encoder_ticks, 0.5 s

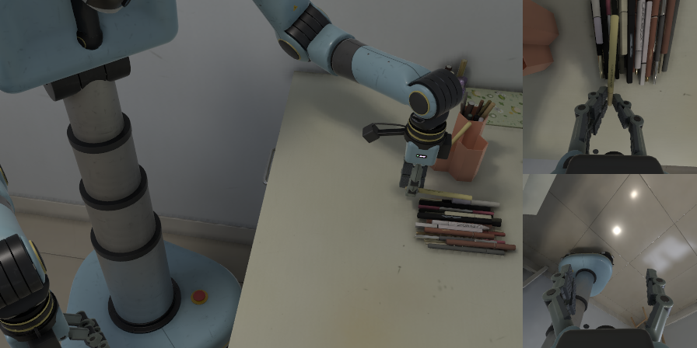R joints 9 0 107 0 -114 0, 402 -241 819, 0 0 -100, 0 -100 0, 104. L joints 12 30 90 27 -101 40, 423 443 798, -2 6 -100, 66 -75 -5, 8. Torso joints 480. Camera 859 -216 1550, -59 41 -70, 57 82 0
2147,2048,3265,2048,749,2048,104,2184,2392,3069,2353,898,2507,8,480

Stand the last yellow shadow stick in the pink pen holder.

2147,2048,3265,2048,749,2048,104,2159,2389,3145,2177,843,2167,6,480
